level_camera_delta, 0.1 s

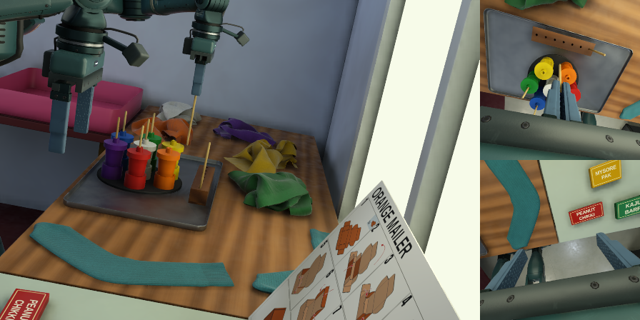R -200 259 909, 0 100 0, -4 0 -100, 110. L -52 268 1485, 0 100 0, -2 0 -100, 4. Base. Camera 1292, 5 27 96, 98 -18 0

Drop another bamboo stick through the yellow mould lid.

R500500500 L475492529499500501496 B500500500
